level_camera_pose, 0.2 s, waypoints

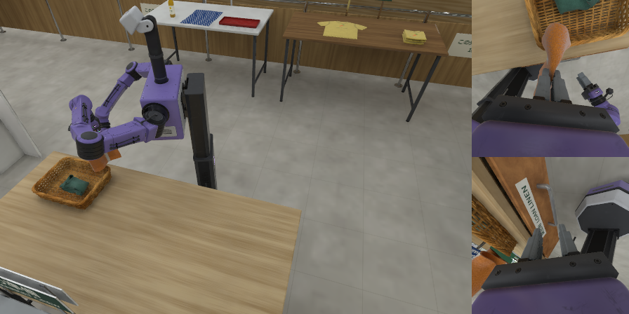R -788 1213 1336, 16 77 -62, 26 57 78, 34. L -713 967 1129, 0 100 0, -78 0 63, 9. Base. Camera 2010, -1 70 72, 100 1 0
R303803584516577438526557578034 L322742532500600500422500563009 B500500500

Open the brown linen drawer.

R305814578516577438526557578032 L322742532500600500413500549005
